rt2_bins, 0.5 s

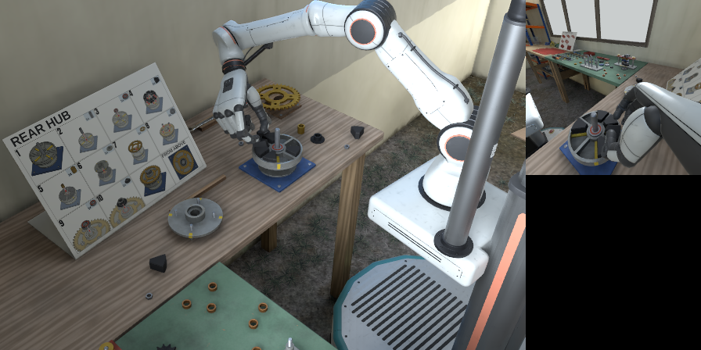R 464 316 93, -52 -19 -83, -45 89 8, 15, tips 24 41 154, 24 92 156, 9 61 104, -14 57 93, -30 56 84. Base. Camera -482 1052 957, 61 -47 -64, -62 -78 -1

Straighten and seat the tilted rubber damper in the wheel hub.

0 128 128 115 126 133 128 229 128 128 128 128 128 128 128 128 127 128 128 128 128 128 128 128 128 128
